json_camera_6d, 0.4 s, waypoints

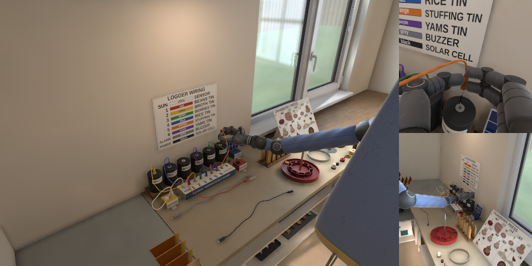R 130 3 1558, -83 -21 51, 54 -49 68, 1, tips 0 -14 159, 15 10 160, -15 11 161. Base. Camera 937, -3 -89 -46
{"arm": {"position": [0.130, 0.003, 1.558], "rotation": [-0.113, -0.845, -0.523, 0.542, -0.493, 0.680], "gripper": 0.001, "thumb": [0.000, -0.014, 0.159], "index": [0.015, 0.010, 0.160], "middle": [-0.015, 0.011, 0.161]}, "base": [0.000, 0.000, 0.000]}

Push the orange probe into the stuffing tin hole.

{"arm": {"position": [0.128, 0.010, 1.564], "rotation": [-0.114, -0.845, -0.522, 0.544, -0.493, 0.679], "gripper": 0.000, "thumb": [0.000, 0.001, 0.150], "index": [0.015, -0.001, 0.154], "middle": [-0.015, -0.002, 0.154]}, "base": [0.000, 0.000, -0.001]}
